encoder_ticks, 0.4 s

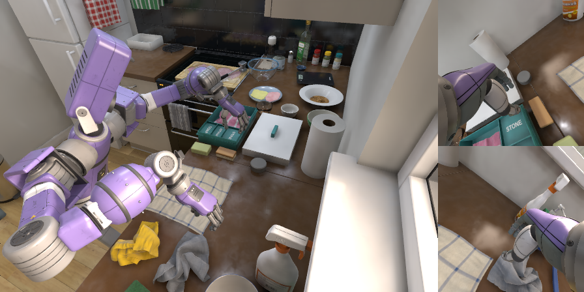R joints 144 44 -99 114 -109 82 -101, 540 -129 112, 0 0 -100, 99 -13 0, 45, tips 15 17 124, 21 77 125, 4 77 125, -13 78 121. L joints 104 63 -44 112 73 -91 32, 522 271 142, 0 0 -100, -99 15 0, 46, tips 15 -17 124, 21 -77 126, 4 -77 126, -13 -78 122. Torso joints 367. Base. Camera 723 -506 754, -24 71 -66, 96 29 -5
3681,2549,922,3348,812,2975,898,45,15,17,124,21,77,125,4,77,125,-13,78,121,3235,2770,1546,3326,2881,1015,2414,46,15,-17,124,21,-77,126,4,-77,126,-13,-78,122,367,0,0,2048

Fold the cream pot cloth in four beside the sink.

3673,2535,918,3354,801,2981,928,45,15,17,124,21,77,125,4,77,125,-13,78,121,3260,2623,1494,3320,2790,974,2512,46,15,-17,124,21,-77,126,4,-78,125,-12,-78,122,368,0,0,2048
